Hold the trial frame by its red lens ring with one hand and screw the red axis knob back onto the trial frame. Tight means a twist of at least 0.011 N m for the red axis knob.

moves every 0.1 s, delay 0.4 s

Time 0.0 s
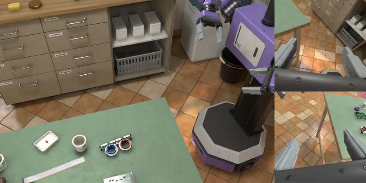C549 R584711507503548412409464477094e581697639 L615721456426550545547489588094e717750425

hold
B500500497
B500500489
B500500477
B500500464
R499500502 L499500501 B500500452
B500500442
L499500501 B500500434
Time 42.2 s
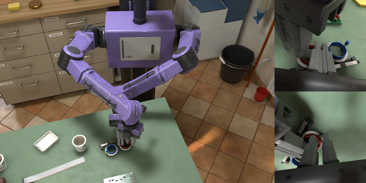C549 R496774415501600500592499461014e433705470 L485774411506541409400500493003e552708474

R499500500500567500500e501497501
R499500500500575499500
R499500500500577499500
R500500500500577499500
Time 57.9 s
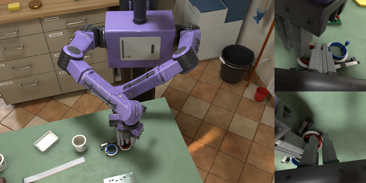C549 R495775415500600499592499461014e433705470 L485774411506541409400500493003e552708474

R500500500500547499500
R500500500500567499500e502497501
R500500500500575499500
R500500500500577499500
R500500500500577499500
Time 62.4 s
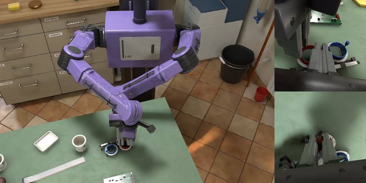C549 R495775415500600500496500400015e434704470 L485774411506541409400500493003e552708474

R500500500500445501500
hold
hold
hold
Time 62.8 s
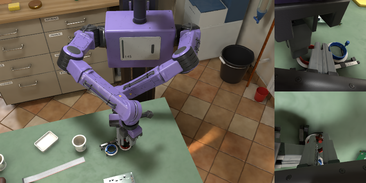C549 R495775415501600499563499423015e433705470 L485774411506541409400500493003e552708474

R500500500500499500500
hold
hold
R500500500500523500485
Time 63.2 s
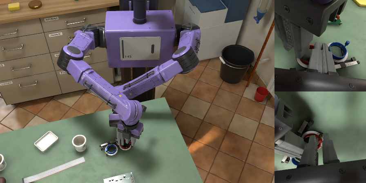C549 R495775415501600499592499461015e433705470 L485774411506541409400500493003e552708474

R500500500500546500500
R500500500500567499500
R500500500500575499500e502497501
R500500500500577499500
R500500500500577499500
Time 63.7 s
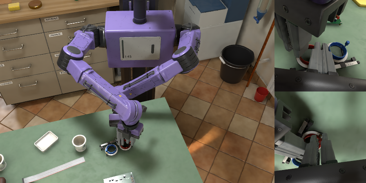C549 R495775415501600499588499453007e433705470 L485774411506541409400500493003e552708474

R500500500500578499500
R500500500500578499500
R500500500500578500500
R500500500500578500500
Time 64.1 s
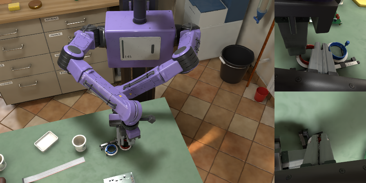C549 R495775415501600500529500404007e434704470 L485774411506541409400500493003e552708474

R500500500499578500500
R500500500499578500500
R500500500499578500500
R500500500500578499500
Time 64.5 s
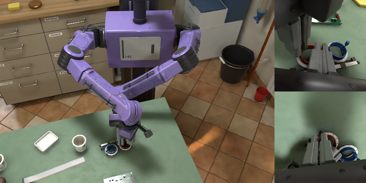C549 R495775415501600500449501414007e434704471 L485774411506541409400500493003e552708474

R500500500500578499500
R500499500500577499500
R500500500500577500500
R500500500500578500500
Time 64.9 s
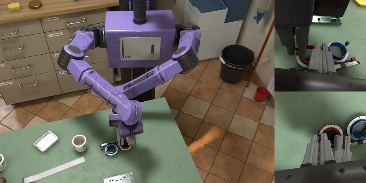C549 R495775415501600500402500481007e434704471 L485774411506541409400500493003e552708474

R500500500500578500500e502496502
R500500500500574500500
R500499500500555500500
hold
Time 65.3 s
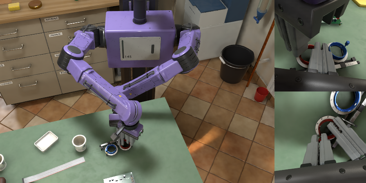C549 R495775415501600500420501559007e434704470 L485774411506541409400500493003e552708474

hold
hold
hold
hold
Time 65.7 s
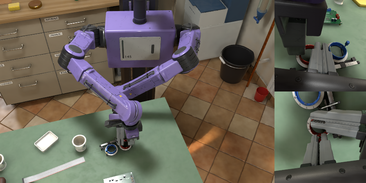C549 R495775415500600500480500598007e434703471 L485774411506541409400500493003e552708474

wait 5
R500499501500477500510
R500499501500454500508
R500499501500434500500
R500500500500426501500
R500500500500423501500
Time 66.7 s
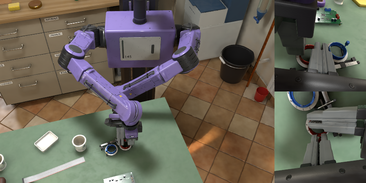C549 R495775415500600500486500599007e435703471 L485774411506541409400500494003e552708474

R500500500500422501500
R500500500500422501500
R500500500500422500500
R500500500500422500500
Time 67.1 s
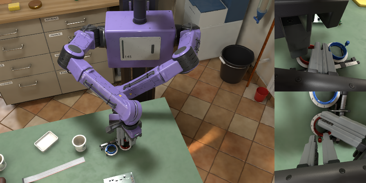C549 R495774415501600500436500577015e434703471 L485774411506541409400500493003e552708474

R500500500500422500500
R500500500500422501500
R500500500500422501500
R501500500500423501500
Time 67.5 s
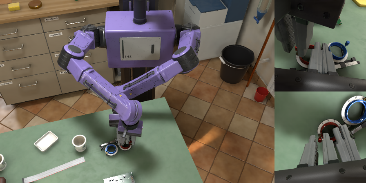C549 R495774415500600500400500504015e434704471 L485774411506541409400500493003e552708474

R501500500500423501500
R500500500500423501500
R500500500501422501500
R500500500501422501500
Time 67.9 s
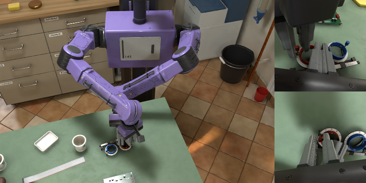C549 R495774415501600499430500428015e433704471 L485774411506541409400500493003e552708474

R500500500501422501500
R500500500500422501500
R500500500500426501500
R500500500500445500500
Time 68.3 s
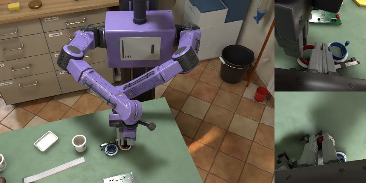C549 R495774415501600499506499400015e433704471 L485774411506541409400500493003e552708474

hold
hold
hold
hold
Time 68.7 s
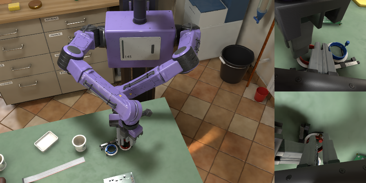C549 R495774415500600500578499437015e433704470 L485774411506541409400500493003e552708474

hold
hold
hold
R500501500
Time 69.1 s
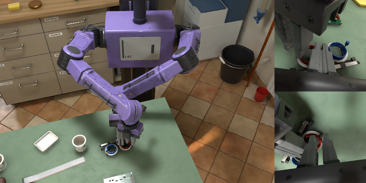C549 R495774415501600500592499461015e433705470 L485774411506541409400500493003e552708474

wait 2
R500500500500523500485
R501500499500546500500
R501500499500566500500
R501500499500574500500
R500500500500577499500e501497501
R500500500499578499500
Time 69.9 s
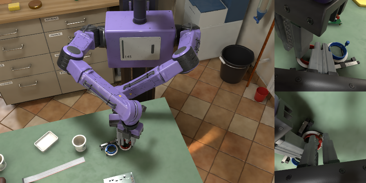C549 R495775415501600500591499458013e433705470 L485774411506541409400500493003e552708474

R500500500499578499500
R500500500499578500500
R500500500500578499500
R500500500500578499500
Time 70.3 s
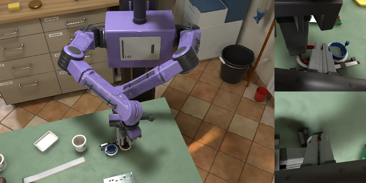C549 R495775415500600500539500408007e434705470 L485774411506541409400500493003e552708474

R500500500500578499500
R500500500500577500500
R500500500500577500500
R500500500500578500500
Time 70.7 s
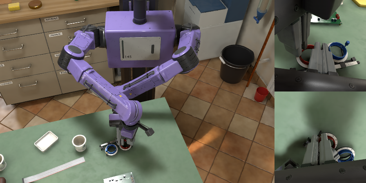C549 R495775415501600500467500406007e434704471 L485774411506540409400500493003e552708474

R500500500499578500500
R500500500499578500500
R500500500499578499500
R500500500500578499500e501497501
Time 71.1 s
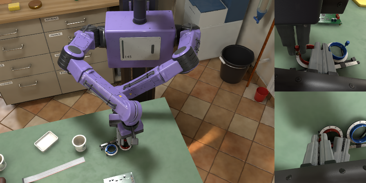C549 R495775415501600500404501470007e434704470 L485774411506541409400500493003e552708474

R500500500500578499500
R500500500500574499500
R500500500500555500500
hold
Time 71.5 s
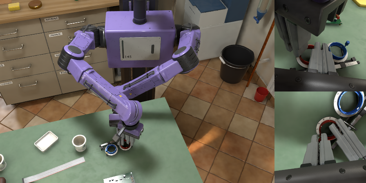C549 R495775415500600500414500551007e434704470 L485774411506541409400500493003e552708474

R500500500500513500500
hold
hold
hold
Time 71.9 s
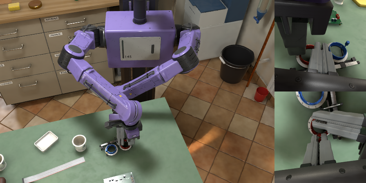C549 R495775415501600500476500597007e434703471 L485774411506541409400500493003e552708474

R500500500500477500510
R500500500500453500508
R500500500500433500500
R500500500500425501500
